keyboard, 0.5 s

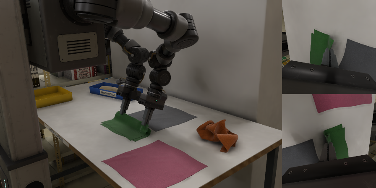R 0 471 1117, -34 91 -25, -73 -42 -54, 2. L -106 471 1263, -34 91 -25, 74 42 53, 2. Base. Camera 514, -1 29 96, 100 4 0

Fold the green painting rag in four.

R> d13 f15 w10 k2 j3 L> d13 f15 w10 k3 j3
